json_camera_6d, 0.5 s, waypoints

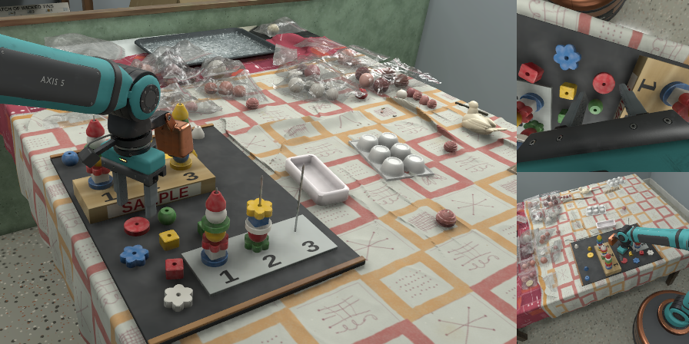R -227 60 971, -6 85 52, -86 -31 41, 58. Camera 636, 7 -85 -52
{"arm": {"position": [-0.227, 0.060, 0.971], "rotation": [-0.506, 0.420, -0.753, -0.860, -0.309, 0.406], "gripper": 0.058}}

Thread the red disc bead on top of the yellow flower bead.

{"arm": {"position": [-0.232, 0.099, 0.995], "rotation": [-0.508, 0.419, -0.752, -0.859, -0.314, 0.405], "gripper": 0.058}}
